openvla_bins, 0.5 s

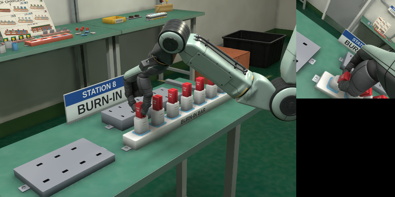R -27 28 1063, 3 93 38, -69 -26 68, 8, tips 19 36 148, 21 73 150, 8 54 76, -14 51 67. Camera 540, -3 -93 -38

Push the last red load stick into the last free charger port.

128 128 128 128 128 128 0 126 116 132 126 139 132 128 128 128 128 129 128
